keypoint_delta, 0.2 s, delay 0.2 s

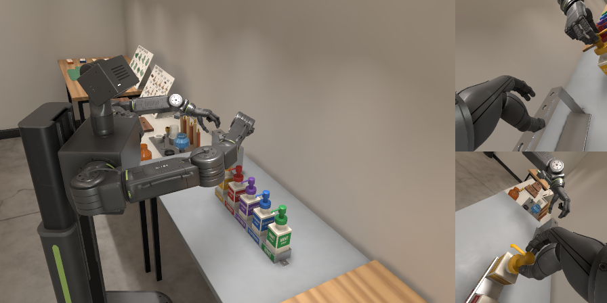R 22 635 1199, 1 100 0, -38 0 92, 28, tips 13 19 105, 20 59 105, 5 59 106, -9 35 50, -18 34 46. L -47 628 1460, 52 85 -12, -83 53 18, 45, tips 12 -11 105, 20 -68 106, 5 -68 106, -8 -34 55, -18 -34 49. Base. Camera 829, 2 45 89, 100 -4 0

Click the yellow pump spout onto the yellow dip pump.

R495479512501500494496500506t500497500i500503500m500503500r500500502l501499503 L500500500496502501503497499t500500500i500500500m500500500r500500500l500500500 B500500500
